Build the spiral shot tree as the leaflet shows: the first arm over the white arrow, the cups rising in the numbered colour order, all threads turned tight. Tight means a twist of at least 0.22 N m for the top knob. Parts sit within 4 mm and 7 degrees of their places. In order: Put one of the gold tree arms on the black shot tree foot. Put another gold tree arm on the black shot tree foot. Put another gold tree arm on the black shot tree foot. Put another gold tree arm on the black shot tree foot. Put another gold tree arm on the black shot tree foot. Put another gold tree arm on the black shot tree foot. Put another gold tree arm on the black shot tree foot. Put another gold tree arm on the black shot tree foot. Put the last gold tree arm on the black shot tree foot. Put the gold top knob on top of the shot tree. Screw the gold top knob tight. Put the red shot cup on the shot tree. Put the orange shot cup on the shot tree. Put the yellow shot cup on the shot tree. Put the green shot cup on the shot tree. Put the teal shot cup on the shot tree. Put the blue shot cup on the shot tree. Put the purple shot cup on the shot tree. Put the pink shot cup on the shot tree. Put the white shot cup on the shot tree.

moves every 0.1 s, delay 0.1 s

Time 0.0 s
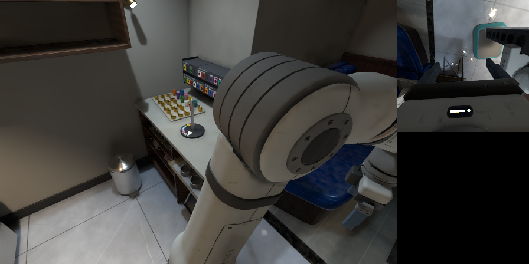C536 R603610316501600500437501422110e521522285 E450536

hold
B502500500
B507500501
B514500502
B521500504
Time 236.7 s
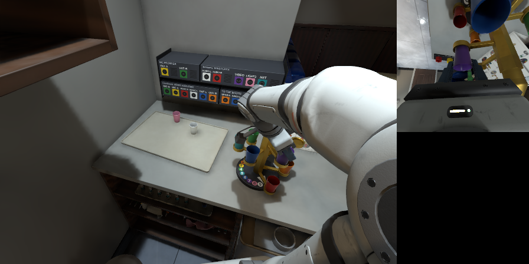C540 R573600346560579509486499599051e537518256 E494539

hold
hold
R500495500
R498488500500500501500
R495478500500499501500
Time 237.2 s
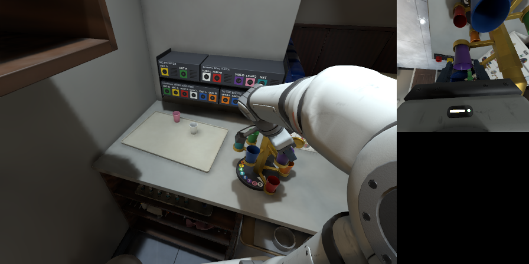C540 R573599346560579509486500599051e537518256 E494539

R490472502500497501503
R479473507499493502500
R469478512499489503500
R457487522499484504500
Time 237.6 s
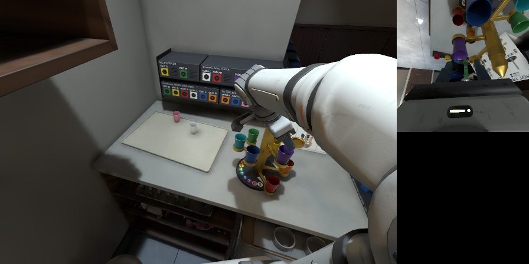C540 R566589348558581512479500598054e537519252 E494539

R449495532499480505500
R447504542498479504500
R450509548498480504500
R454513551498482503500
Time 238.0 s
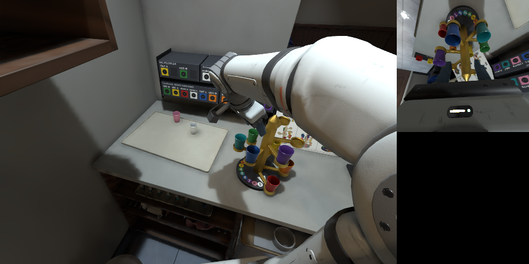C540 R544588365547584526450500587054e538518262 E494539

R457515552499483503500
R459516553499484502500
R459517554500484502500
R459519554500484502500
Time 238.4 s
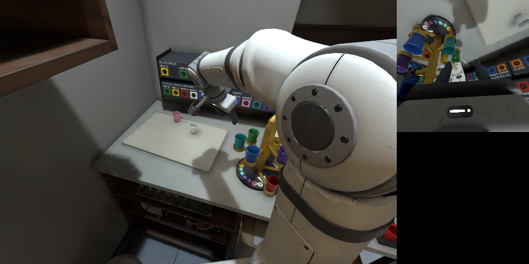C540 R526593386537586534432500573054e532519281 E494539

R459520553500484501500
R459520552500484500500
R459521552500484500500
R460521552501484500500
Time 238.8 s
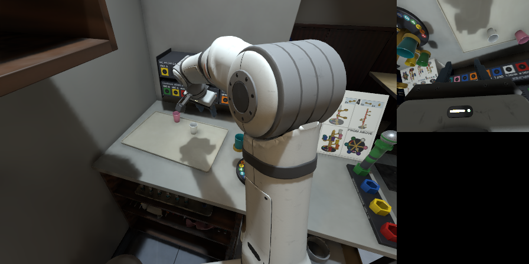C540 R509601407528587541417501556054e524525301 E494539

R460521553503483500500
R461521553504483499500
R462521554504483499500
R463522554505483499500
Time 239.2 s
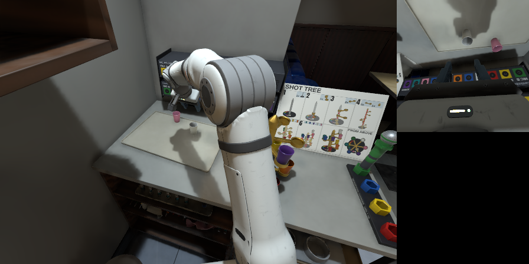C540 R492609429519585550406500535054e515535318 E494539

R463524554505484499500
R465526553506484499500
R467530553506485499500
R474533546505487500500
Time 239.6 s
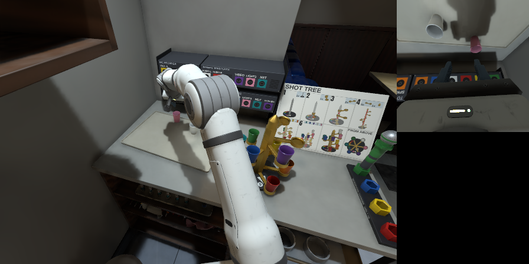C540 R477619451508581558401501513054e507551334 E494539

R481534538504490500500
R490528525503494500500
R496520513
R500510505
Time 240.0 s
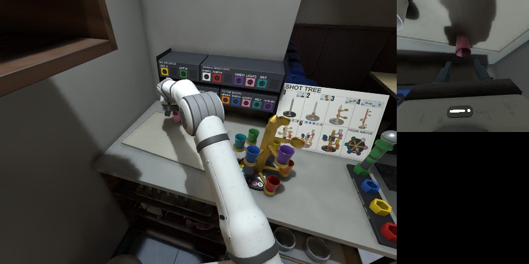C540 R471631462503579562400501504054e504563343 E494539

hold
hold
hold
R500505502
R500512505
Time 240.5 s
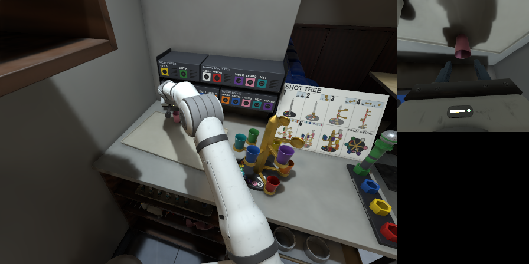C540 R471632462503579562400500504054e504563343 E494539

R500519505
R500521504
R500518501
R500512500
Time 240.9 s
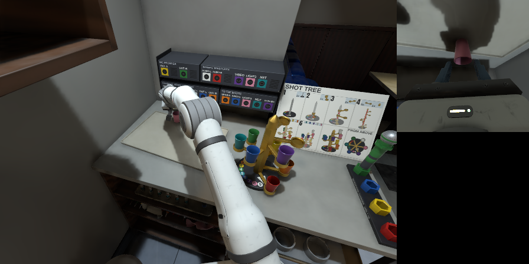C540 R471640464503579562400500504054e503568346 E494539

R500505499
hold
R500500500
R500500500500500500486
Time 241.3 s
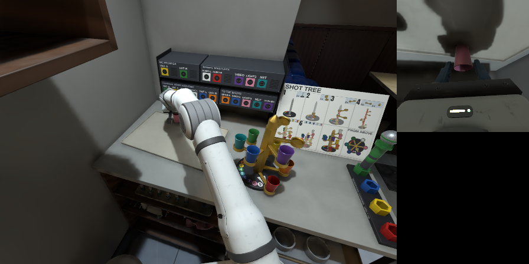C540 R471642464503579562400500504054e503569346 E494539

hold
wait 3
R500499500500500500495
hold
hold
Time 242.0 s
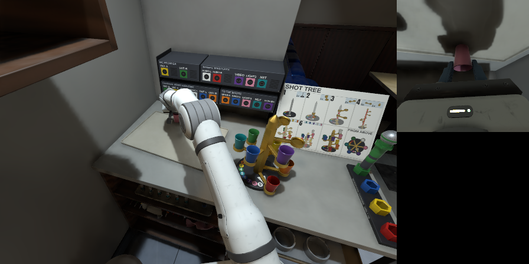C540 R471642464503579562400500504043e503569346 E494539

hold
R500494500
R501486499
R502474496
R504467491
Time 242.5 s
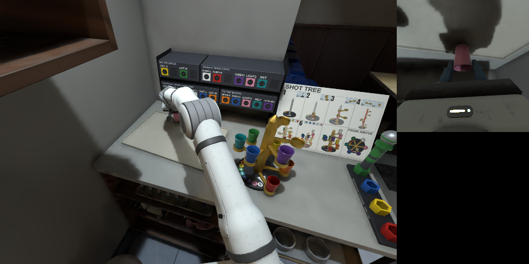C540 R472637464503579562400500504043e504566345 E494539

R510464480500501500500
R516467468500503500500
R521472456500504500500
R524477449500504500500
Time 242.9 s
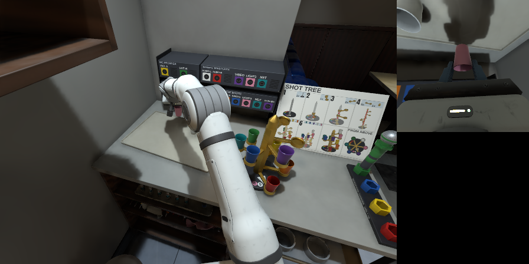C540 R478623452504578562400500507043e509550334 E494539

R528481445499505500500
R530482444499505500500
R532483444499506500500
R533482444499506500500
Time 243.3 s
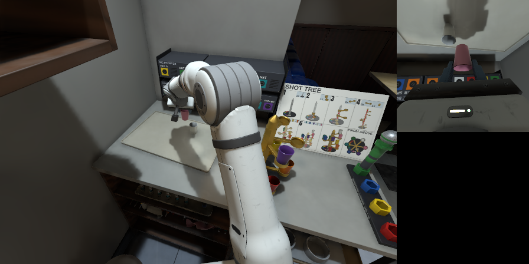C540 R490616429508578562401500514043e517533314 E494539

R535481446499507500500
R538480449500507499500
R542478453500508499500
R545476457499509500500
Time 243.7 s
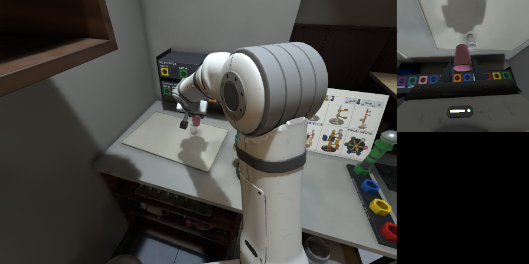C540 R505608407514578561403500523043e526522294 E494539

R549472465499510500500
R552469473499511500500
R554466481499512499500
R556465487500512499500
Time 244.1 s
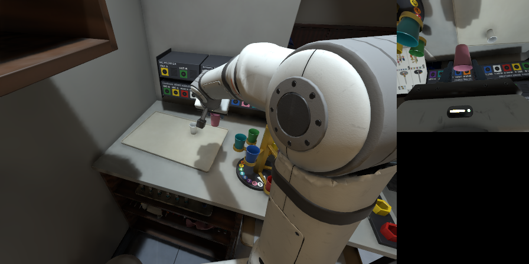C540 R526596395523579557407500537043e534519277 E494539

R557463492500513500500
R558463493500513500500
R558464492500513499500
R558466488500514499500
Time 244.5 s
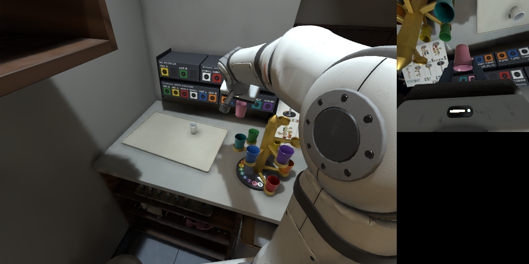C540 R546583392531579553414500551043e536518271 E494539

R558470482500515500500
R557475475500514500500
R556484467500513499500
R554494462499513499500
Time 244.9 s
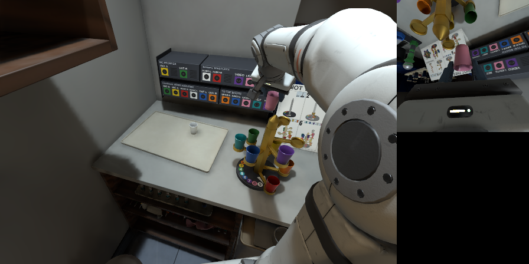C540 R570571383541579547425499567043e537518266 E494539

R548507459499512499500
R540518461500510500500
R527525468500507500500
R515528478500504500500
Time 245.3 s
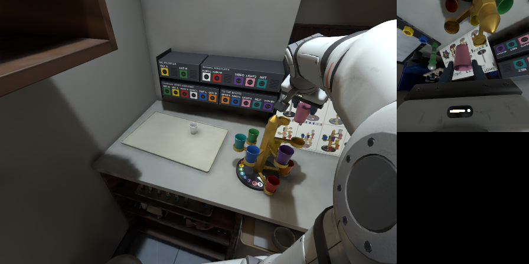C540 R588576367547579540436499577043e534518257 E494539

R504524489499502499500
R498517496
R497509500500501500500
hold
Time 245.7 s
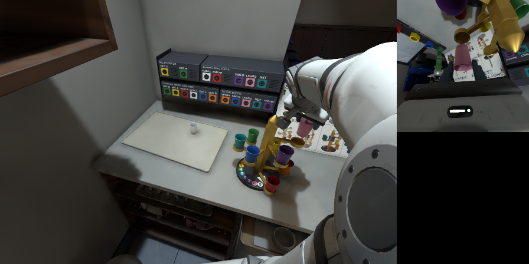C540 R590585363549578538438501579043e533518255 E494539

hold
R500500500
hold
R500503500
R499506500
R499511500499500501500
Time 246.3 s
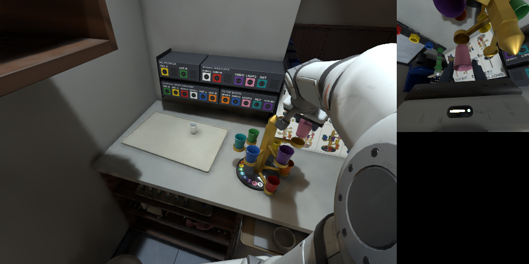C540 R589586363549578538439500579043e533518255 E494539

R499515500
R500515500
R500513499
R500510499
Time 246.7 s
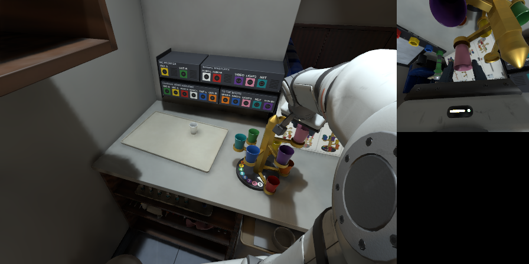C540 R589591363548579537439500579043e534518257 E494539

R500506500
R500503500
hold
hold
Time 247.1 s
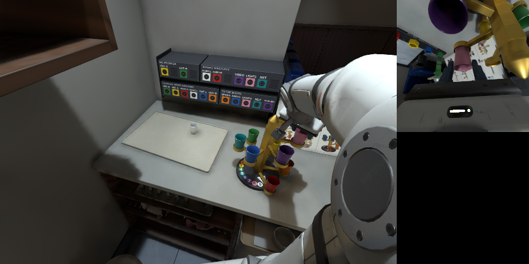C540 R589594363548579537439500579043e534518258 E494539

R500500500500500500510
R500500500500500500508
hold
hold
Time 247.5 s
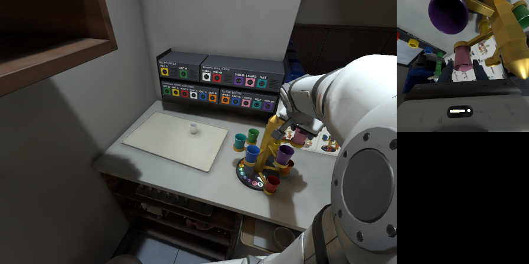C540 R589594363549579538439500579051e534518258 E494539

hold
R500500500
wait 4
R499494500
R498487499
R496478500500499501500
R492472504499498501503
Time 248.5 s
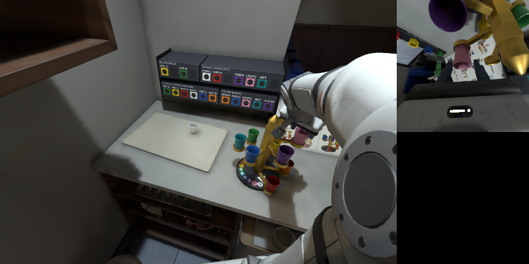C540 R589591363548579537439500579051e534518256 E494539

R485474512498496502500
R478480523497494503500
R469489536495490505500
R460496545494487506500
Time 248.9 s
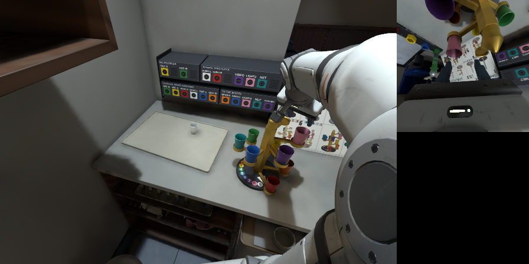C540 R581580369543582538433500575054e536518261 E494539

R453505548493485507500
R451512546492484508500
R449518543490483508500
R448521540490482508500
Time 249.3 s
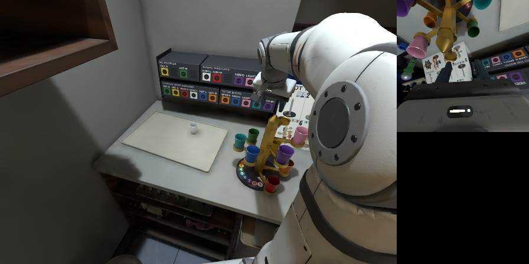C540 R562583388526590535419501559054e538519279 E494539

R448524538490482507500
R449526537490482506500
R449527537490482504500
R450528537491481503500
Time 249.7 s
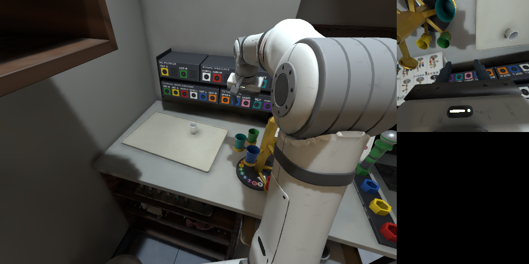C540 R543591402512595527408500539054e537522295 E494539

R451528536492480503500
R452530535492480503500
R452531534492479502500
R453533534492479501500
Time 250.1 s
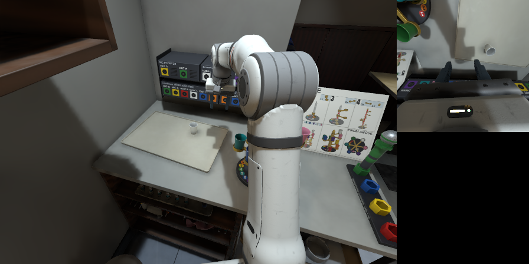C540 R523603417502599516401500512054e531532317 E494539

R455536532492479500500
R459540530493479499500
R466542524495483499500
R476542517496487500500
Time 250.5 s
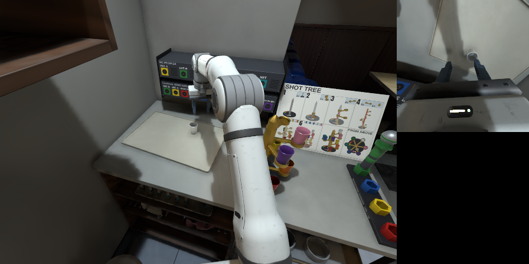C540 R504618431500600505402500481054e522550338 E494539

R487533509498493500500
R495522504499497500500
R498509500
R499503500
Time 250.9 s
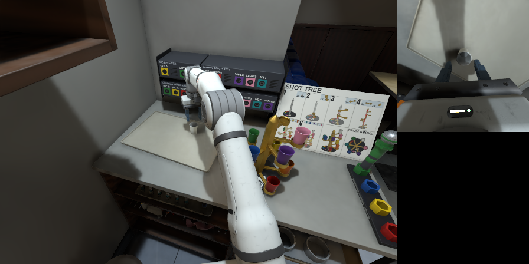C540 R497632436500600500405500469054e518562347 E494539

hold
hold
R500505500
R499511499
R499518499
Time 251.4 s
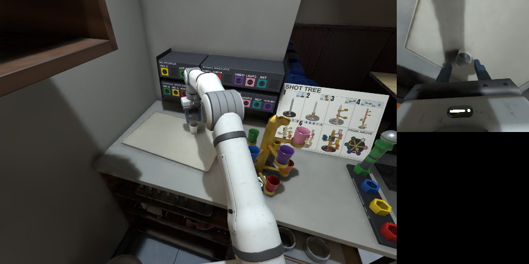C540 R497634436500600500405500469054e518562347 E494539

R499520499
R499518500
R500512500
R500505500
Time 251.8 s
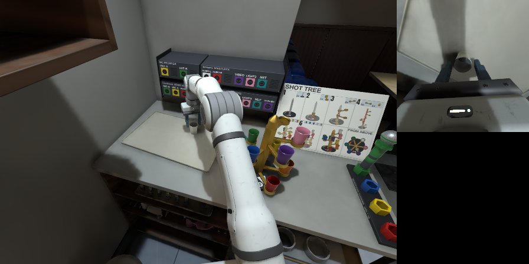C540 R496642436500600500405500469054e517564348 E494539

hold
hold
R500500500501500500486
hold
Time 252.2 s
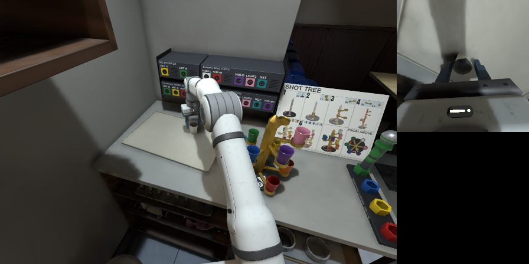C540 R496642436500600501405500469054e517564348 E494539

R500500499500500500500
hold
R500500500
hold
R500500500500500500497
hold
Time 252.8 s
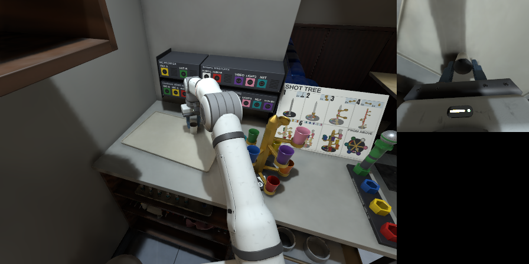C540 R496642436500600501405500469042e517564348 E494539

hold
R500494500
R500487500
R502473499
R505462497500501500500
R513455494500503500500
